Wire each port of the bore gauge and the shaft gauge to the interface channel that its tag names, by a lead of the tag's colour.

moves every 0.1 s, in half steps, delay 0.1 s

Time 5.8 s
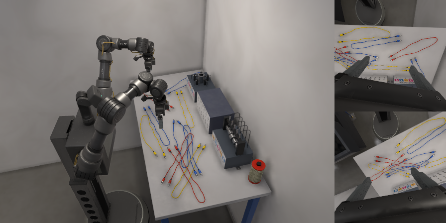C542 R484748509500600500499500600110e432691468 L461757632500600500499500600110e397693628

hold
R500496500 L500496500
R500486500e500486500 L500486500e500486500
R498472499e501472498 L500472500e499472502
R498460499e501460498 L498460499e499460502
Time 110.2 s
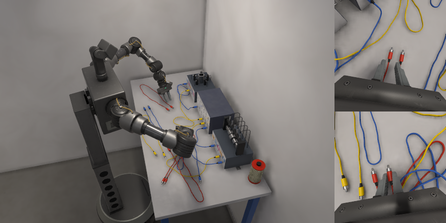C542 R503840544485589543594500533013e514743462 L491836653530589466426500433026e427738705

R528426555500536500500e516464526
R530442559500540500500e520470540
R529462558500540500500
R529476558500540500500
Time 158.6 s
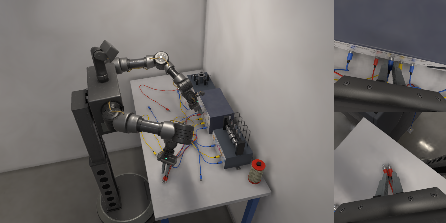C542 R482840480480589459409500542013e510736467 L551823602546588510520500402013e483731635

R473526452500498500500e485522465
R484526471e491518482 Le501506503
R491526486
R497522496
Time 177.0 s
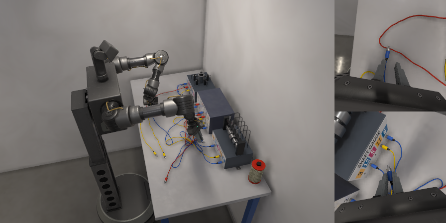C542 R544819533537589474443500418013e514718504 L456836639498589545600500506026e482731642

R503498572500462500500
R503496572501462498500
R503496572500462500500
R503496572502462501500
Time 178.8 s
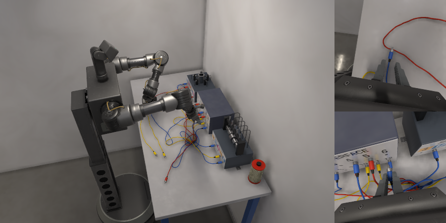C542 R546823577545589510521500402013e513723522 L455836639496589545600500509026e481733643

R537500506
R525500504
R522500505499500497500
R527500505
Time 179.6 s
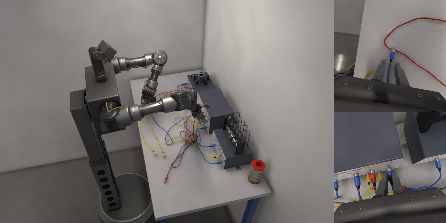C542 R554823578543590509521500402013e513728523 L453836638497589545600499509026e481733643

R523502503502502492500e502502492
R499500497502502496500e503494490
R495500497e503496495
hold
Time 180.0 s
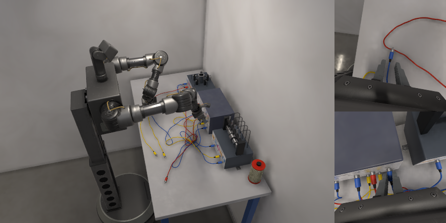C542 R555823579545589510521500402013e513727521 L455837639496589545600500509026e482733643

R496500498500500500500
hold
hold
R496500498500500500513 L500508509
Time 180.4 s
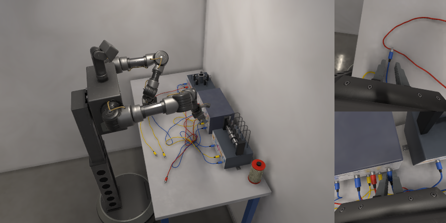C542 R555823579545589510521500402013e513727521 L455836639496589545600500509026e481733643

R496498498 L498516517500502500500
R492490498 L496528529
R486478497 L493538535
R476466494500504500500 L496538529
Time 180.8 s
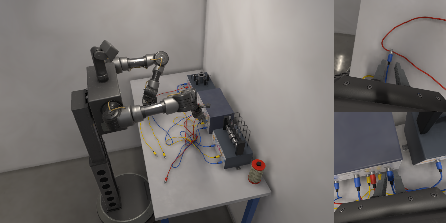C542 R554822578545589510521500402026e513726520 L454841643496589545600500509026e480738648

R464460488499508502500 L498534517500502500500
R453472478500516500500 L501522507e499516502
R445488467500526500500 L500514500500500500474
R439500461500534500500 L501506498
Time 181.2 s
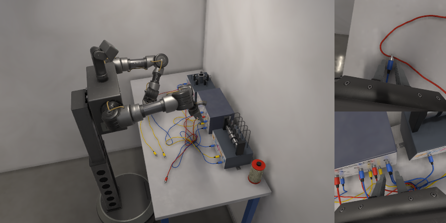C542 R546815575546589506513500401026e513721519 L454847647496589545600500508026e480742650

R437506460497536501500 L498500499
R435510460497538501500e493494526 L499488502
R435510460499540502500e487478538 L505474503500504500500
R435510460500540500500e481464544 L519450507500512500500
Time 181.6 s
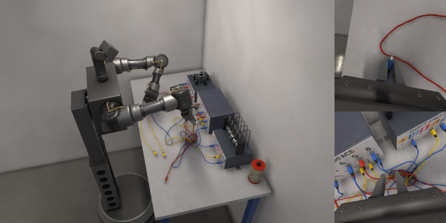C542 R533816567546589494487500401026e512719524 L454846647496589545600500508013e480740650

R435510457500540500500e481474544 L533430515500520500500
R435510457499540502500e481480544 L547422522500528500500
R435510457499540502500e484490539 L559428526500534500500
R435516460499538502500e485498537 L566446530500538500500
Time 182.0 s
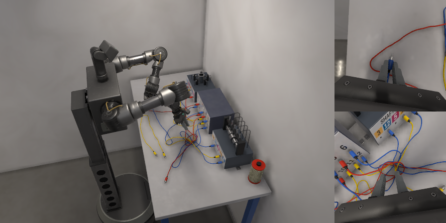C542 R520818558542589482460501408026e508714532 L462832650504589545600500492013e478723655

R435524460499538502500e485504537 L569466532500538500500
R435528460499540502500e486510536 L570482530501538498500
R435530460500540500500 L568492529501540498500
R434532459500538500500 L568496529500542500500e466508570
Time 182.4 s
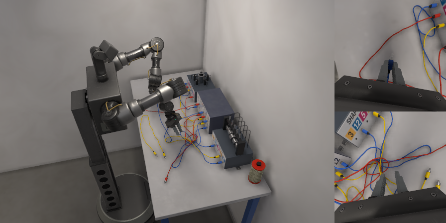C542 R508823550536589472439500421026e506715538 L474826656514589543595500468013e474717663

R434532459499538502500 L567500528500540500500e460518581
R433532460499540502500 L568502529500540500500e455528582
R434532463500540500500 L568504529498542499500e454532575
R434532463500538500500 L567508528499542497500e449538575
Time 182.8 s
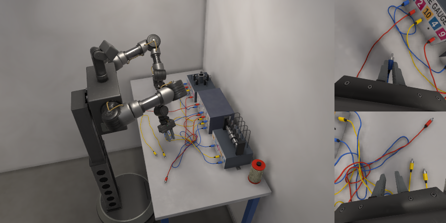C542 R494829542527589463419500441026e506723540 L489826661526589537582501442013e466720678

R438530463499536502500 L565514527499540497500e450550569
R450524470499528502500 L567520528500540500500e452556561
R469514482500518500500 L567524528500540500500
R484508492500510500500 L566530525501542498500
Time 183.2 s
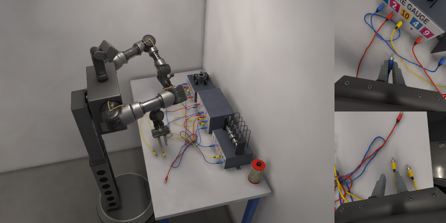C542 R481836534516589457407500464026e507733541 L504829668536589527559501419013e454731694

L566534525499542497500
L566536525498540499500
L562534523498538499500
L550528517499532497500
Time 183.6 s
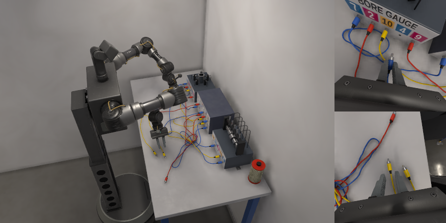C542 R480836533515589457406500467026e507733541 L516835674542589517537501407013e451736697

L533520510500522500500e493530505
L515510501500512500500e497520501
Le496510503
hold
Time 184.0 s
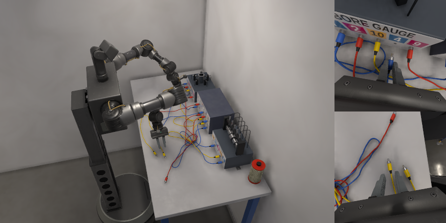C542 R480836533515589457406500467026e507733541 L524839677544589510521500402013e450741697

hold
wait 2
R501500498 L500500500
R501500498
hold
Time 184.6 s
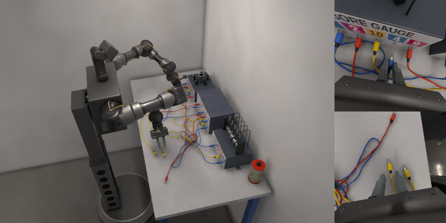C542 R480836533515589457406500467026e507733541 L524839676544589509520500402013e450741697

hold
L522498505501500498500
L543498509500498496500
L541500508
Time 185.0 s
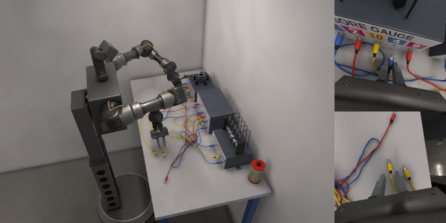C542 R480836533515589457406500467026e507733541 L527839677545589510520500402013e451741697

L527500505
L523498503
L525498504501500498500
R500500500 L537498508502500496500
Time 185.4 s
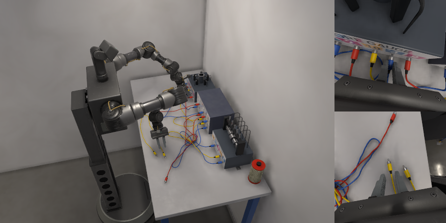C542 R480836533515589457406500467026e507733541 L532839678545589510521500402013e454742694

L546500511501500494500
L546500511
L534500509
R510504503 L516500504501498494500
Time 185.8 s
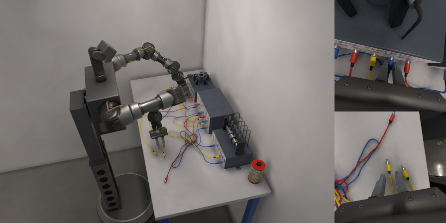C542 R479836533516589457406500467026e507733541 L534839678544589509520500402013e456744691

L498500499502498496500e494488508
L495498497501500498500e494490508
L496498498e495496506
L496498498
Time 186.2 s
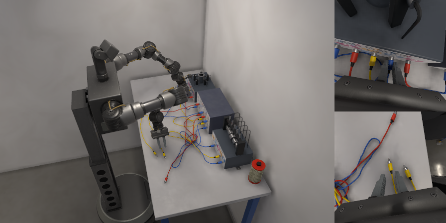C542 R480837533515589457406500467026e507733541 L534839678545589510521500402013e455742692

hold
R500500500 L496498498500500500513
R504508493
R504518484
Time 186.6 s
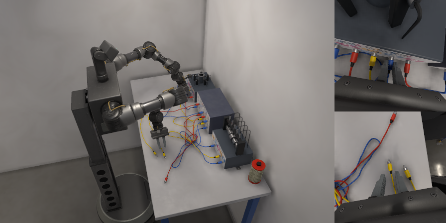C542 R480837533515589457406500467026e507734540 L534839678545589510521500402017e455742692

R506528471500502500500 L492490498
R510536464500504500500 L491480495
R510538472500504500500 L480468494
R505534482 L467460494
